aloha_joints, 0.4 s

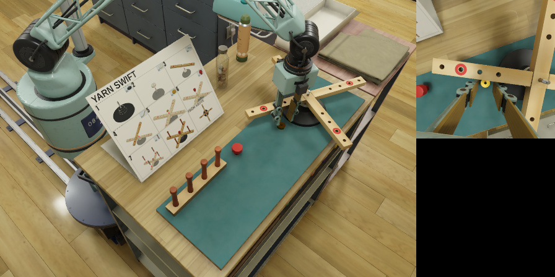R joints -14 47 86 0 47 -120, 883 216 76, 0 0 -100, 71 70 0, 45. Torso joints 254. Base. Camera 951 -652 995, -25 56 -79, 92 40 0
[-0.248, 0.822, 1.505, -0.003, 0.812, -2.095, 0.26, 0.254, 0.000, 0.000, 0.000]

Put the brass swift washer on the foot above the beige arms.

[-0.249, 0.831, 1.509, -0.003, 0.799, -2.094, 0.26, 0.254, 0.000, 0.000, 0.000]
